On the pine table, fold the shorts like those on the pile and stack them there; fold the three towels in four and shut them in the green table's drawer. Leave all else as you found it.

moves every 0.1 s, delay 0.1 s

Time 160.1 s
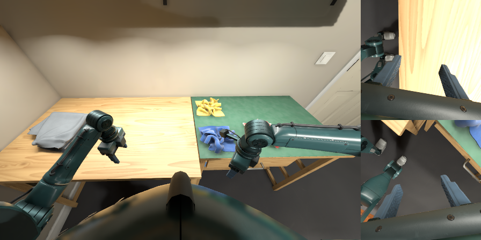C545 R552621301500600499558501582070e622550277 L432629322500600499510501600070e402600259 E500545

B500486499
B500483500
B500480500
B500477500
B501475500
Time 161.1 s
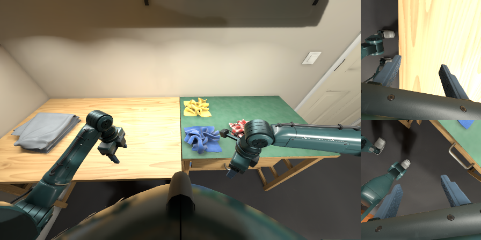C545 R552621301499600500558501582070e622550277 L432628322500600499510501600070e402600259 E500545

B501464500
B501463500
B501462500
B501462500
B501462500
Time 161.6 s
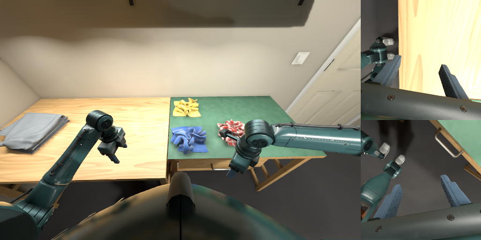C545 R552621301499600499558501582070e622550277 L432628322500600499510501600070e402600259 E500545

B501462500
B501463499
B501464499
B501465500
B501466500
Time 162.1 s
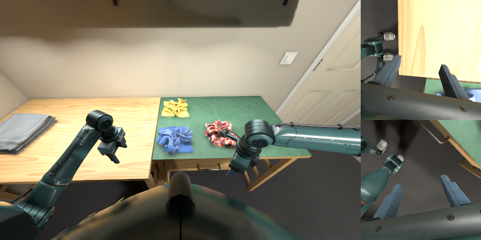C545 R552621301499600499558501582070e622550277 L432628322500600499510501600070e402600259 E500545

B501468500
B500470500
B500472500
B501474500
B501476500
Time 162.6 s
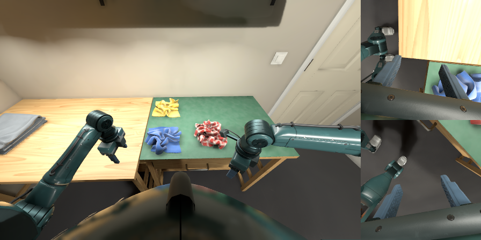C545 R552621301499600500558501582070e622550277 L432628322500600499510501600070e402600259 E500545

B501479500
B500483500
B500486500
B500489500
B500492499
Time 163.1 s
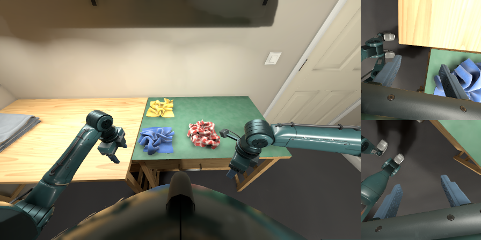C545 R552621301499600499558501582070e622550277 L432628322500600499510501600070e402600259 E500545

B500495499
hold
hold
R492500505500498500497 L501500501
R483500510500496500500 L502500503500499500497e497496504
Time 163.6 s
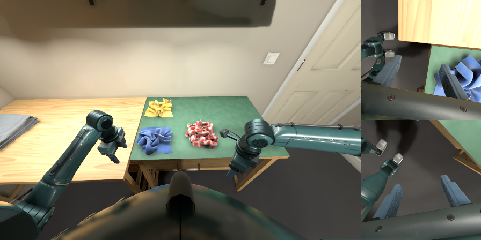C545 R551621302499600500557501582070e621550279 L432628322500600499510501600070e402601259 E500545

R474501516500493500495 L504501505e496494506
R468502519500491500495 L504501506500499500496e497496507
R465503521500491500500 L505501507500498500500e499497507
R464503522501491500496 L506501508501498500497e500496508
R464504521501490500500 L507502509e501496508
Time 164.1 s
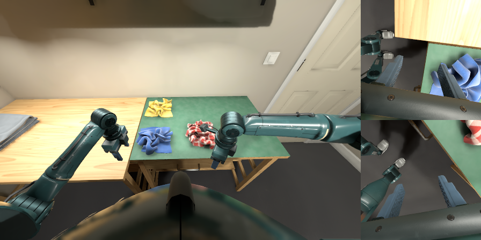C545 R534622313500600500543500590058e605553295 L435629326500600499507501600061e401598263 E500545

R464505521500490500497 L506503509500499500500e501496509
R464506522500490500500 L507503510500498500500e502497510
R465506521501490500496 L507503511500498500495e502496510
R465507520501490500500 L507503511501498500500e501494511
R465508521500491501500 L507504511501498500497e499492511
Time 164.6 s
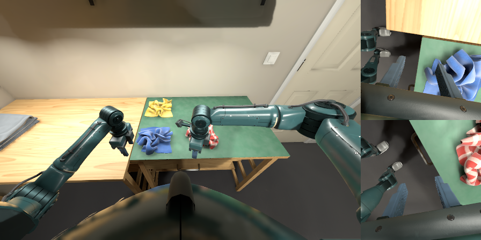C545 R514626324501600500525500597051e585555306 L439631331499600500504500600056e402595269 E500545

R465509521500491501500 L507505512e499492512
R465510521501491500495 L508505513500499499496e501492513
R466513520501491500500 L508508513500498499500e505496511
R468515520501492500500 L508510514500498500496
R469518520501492500500 L509512515
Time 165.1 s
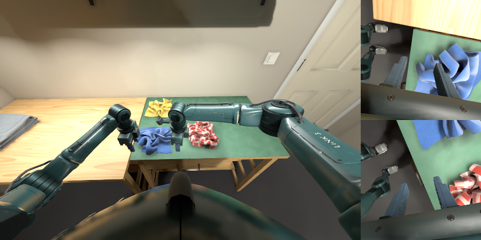C545 R495632336500600500508500600046e563560310 L443635339500600499501501600045e404593276 E500545

R470519518501492501500 L509513515501499500500
R478515513500494500500 L506510511
R487510508500497500497 L504506507501499500500
R494504504
L501501501500500500500
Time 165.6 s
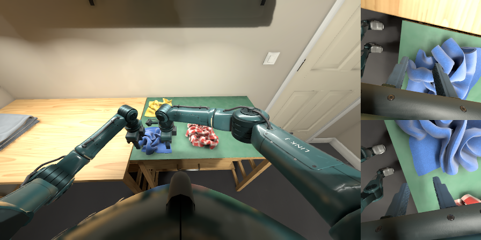C545 R484639342500600499499501600043e548564308 L446639344500600500499500600045e409593279 E500545

R500500501501500500500
hold
hold
hold
R500504499501500500500 L501502500501500500496
R500508499502500500496 L502505500502500500490
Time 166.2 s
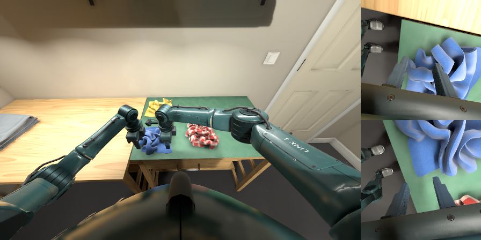C545 R484639342500600500499500600043e548564308 L447639344500600500499500600045e409593279 E500545

R500512499503500500500 L502509500504500500500
R499514499504500501500 L502512500505500500500
R499516499504500500500 L502514500504500500500
R500516500503500500500 L501515501503500500500
R500516501 L501515501502500500500
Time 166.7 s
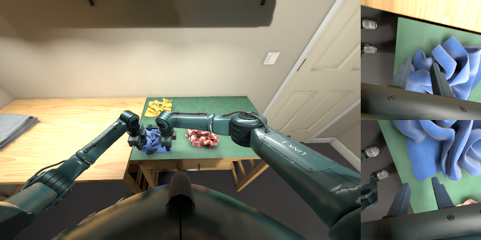C545 R484647342500600507499493600039e547568306 L448645344500600507499493600035e409596276 E500545

R500516500 L500515500501500500497
R500516500 L500516500
R500514501 L500516500
R500511500 L500511499
R500507500 L500507500
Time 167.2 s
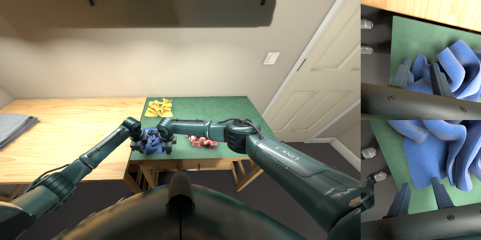C545 R484655342500600507499493600039e545572304 L448654344500600508499492600035e410598274 E500545

Re498498501
L500502500
hold
hold
hold
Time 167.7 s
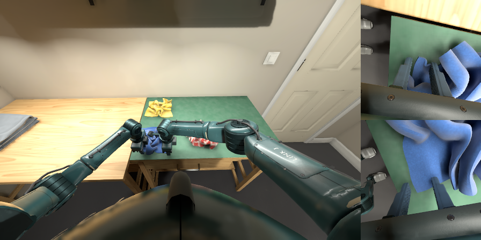C545 R484656342500600507499493600039e544572304 L448655344500600509499491600032e410598274 E500545

R500500500
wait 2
R500501500
R500502500 L500502500
R500503500 L500503500
R500503500 L500504500
R500503500 L500504500
R500503500 L500504500
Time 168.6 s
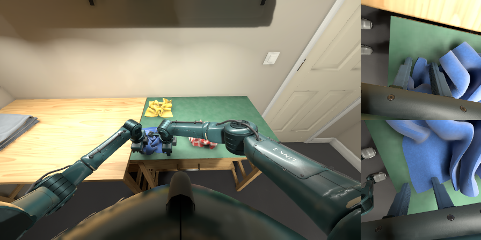C545 R484657342500600507499493600039e544572304 L448656344500600509499491600032e410598274 E500545

R500503500
R500503500
hold
R500504500
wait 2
R500503501500500500493 L500504500499500500495
R500503501501500500500 L500504501
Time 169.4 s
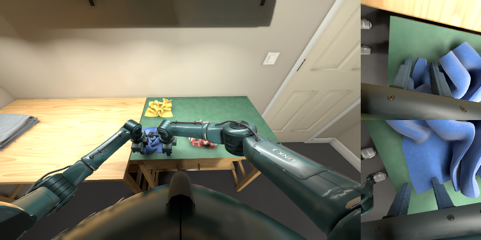C545 R484658342500600507499493600039e543573304 L448656345500600509499491600032e410598274 E500545

R500503502501500500492 L500503501500500500489
R500503502502500500500 L500503502501500500500
R500503502502500500490 L500503502502500500484
R500503503502500500490 L500504501502500500500
R500503502503500500493 L500504500502500500491
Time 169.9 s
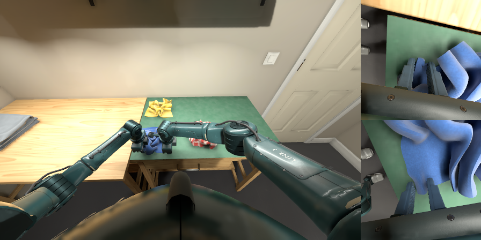C545 R484658343500599510499490599017e543572304 L448656346500599512499488599018e410598273 E500545

R500503502504500500500 L500504501503500500500
R500503500504500500496 L499504503504500500494
R500504501506500500500 L499504503505500500500
R500504501505500500500 L499504500504500501500
hold
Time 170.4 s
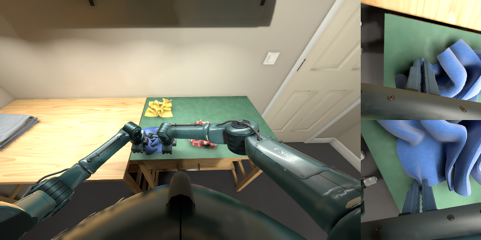C545 R483658344500598520499480598006e545572305 L448656346500598520499480598004e408599271 E500545

R500504501
R500503501
L499505500
L499504500
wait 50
R500496502501500500500 L498498500
R500487503 L497491500500500500500
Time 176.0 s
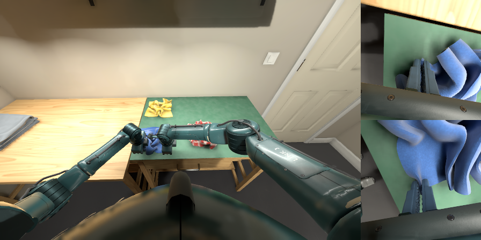C545 R484657344500598521499479598006e546571305 L448655346499598520499480598004e408599271 E500545

R501476504502500500500 L497480501502500500500
R501469503503500500500 L496472500503500500495
R501467503503500500500 L496469500
R501467503503500500500 L495469500502500500500
R501467503504500500500e509479507 L494469501505500500500
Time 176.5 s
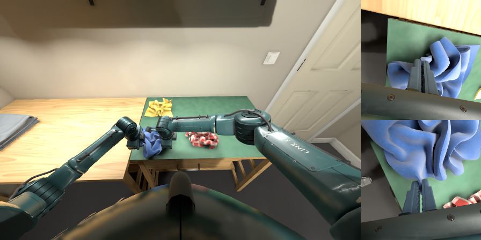C545 R484641346500597526499474597006e552563309 L445641346500597525499475597003e403595270 E500545

R502467502506501500500e508477507 L493468500506500500500
R502467501507500500500e508480506 L493468500507500500500
R503466502507500500500 L493468502507500500500
R503466502507500500500 L492469502507500500500
R503468502507500500500 L492468501508500500500
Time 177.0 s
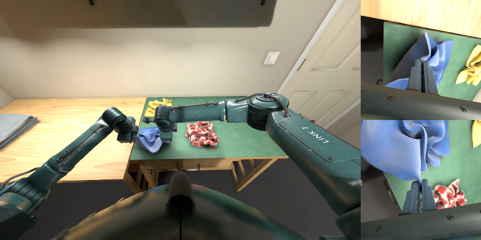C545 R485621347499592538499462592006e557552312 L441623346500593537499463593003e396591269 E500545

R504469501507500500500 L491468501508500500500
R504468501507500500500 L490468501507500500500
R504468501507500500500 L490468501507500500500
R505468500507500500500e505481501 L490468502507500500500
R506469500507500500500e507479501 L489468502507500500500
